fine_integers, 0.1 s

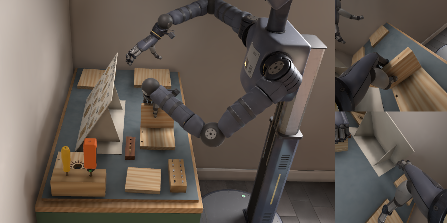R 537 -300 208, 0 0 -100, 91 42 0, 96, tips 15 -36 106, 21 129 107, 4 130 108, -12 131 105, -30 124 85. L 499 -12 110, -2 -2 -100, 15 99 -2, 11, tips 17 -31 123, 21 -58 125, 6 -56 124, -12 -55 120, -27 -54 109. Base. Camera 641 1447 1093, -11 -83 -55, -99 8 8
53745,-29974,20814,16892,26438,-14,9600,1538,-3635,10565,2101,12946,10690,414,13028,10817,-1227,13068,10474,-3032,12402,8468,49901,-1219,10967,-2376,-31102,283,1062,1720,-3140,12315,2126,-5756,12526,571,-5649,12380,-1212,-5507,12016,-2722,-5373,10864,0,0,0

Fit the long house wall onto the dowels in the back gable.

53973,-30050,20688,16907,26457,-25,9600,1558,-3677,10540,2084,12891,10755,418,13018,10825,-1220,13026,10500,-3112,12473,8396,49761,-1180,10655,-2325,-30968,168,0,1774,-3642,12167,2134,-5513,12428,560,-5553,12332,-1215,-5511,12019,-2722,-5374,10864,-4,0,-3
